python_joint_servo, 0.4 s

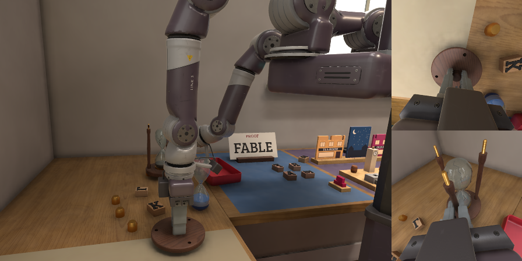R joints -56 88 14 59 40 -44 -14, 475 249 106, 79 36 -50, 42 -91 0, 12. L joints 64 39 86 53 12 1 -13, 170 418 35, 1 0 -100, 90 -43 0, 20. Torso joints 902. Base. Camera -255 704 365, 77 -60 -21, -61 -79 3
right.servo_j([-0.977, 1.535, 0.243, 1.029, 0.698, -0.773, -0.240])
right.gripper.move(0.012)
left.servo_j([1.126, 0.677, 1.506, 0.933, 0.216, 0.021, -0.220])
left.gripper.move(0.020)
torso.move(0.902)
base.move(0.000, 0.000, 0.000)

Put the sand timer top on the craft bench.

right.servo_j([-0.977, 1.545, 0.237, 1.019, 0.702, -0.767, -0.245])
right.gripper.move(0.000)
left.servo_j([1.126, 0.718, 1.499, 0.898, 0.217, 0.020, -0.221])
left.gripper.move(0.011)
